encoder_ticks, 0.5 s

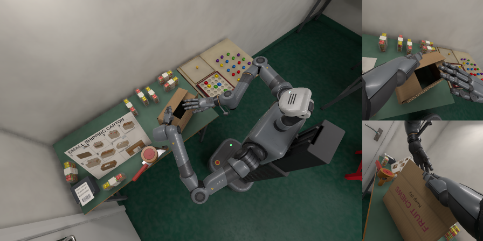R joints 70 50 -76 134 16 -58 78, 467 115 987, 34 32 -89, 66 59 47, 30, tips 57 103 74, 34 146 92, 6 154 101, -22 144 97. L joints 20 70 7 114 109 -81 52, 508 243 1042, -33 -73 -60, -93 14 33, 28, tips 57 -103 74, 33 -142 97, 6 -153 102, -22 -145 97. Torso joints 565. Base. Camera 208 538 1968, 27 -29 -92, -76 -65 -2
2846,2614,1184,3574,2225,1393,2933,30,57,103,74,34,146,92,6,154,101,-22,144,97,2271,2844,2126,3342,3284,1128,2637,28,57,-103,74,33,-142,97,6,-153,102,-22,-145,97,565,0,0,2048

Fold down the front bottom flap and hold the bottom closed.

2854,2579,1180,3482,2251,1444,2900,26,57,103,74,33,140,99,6,153,101,-22,144,97,2279,2841,2114,3331,3292,1119,2643,28,57,-103,74,33,-142,97,6,-153,101,-21,-141,101,564,0,0,2048
